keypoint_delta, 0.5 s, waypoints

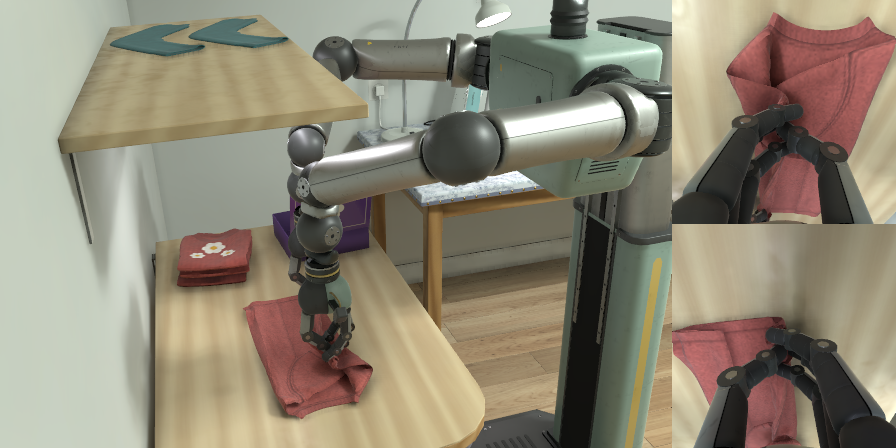R -87 712 1252, -1 100 1, 96 1 27, 0, tips 0 -6 143, 23 -9 141, 0 10 149, -23 -6 142. L -51 701 1011, 1 100 0, -96 0 -27, 0, tips 0 1 142, 23 10 141, 0 -14 149, -23 10 141. Base. Camera 750, -2 41 91, 100 5 0

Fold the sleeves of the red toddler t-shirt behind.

R498504500496500499504500501t500517490i500499500m500481493r500499500 L488508500500500500500500500t500487491i500500501m500518492r500501499 B500500500
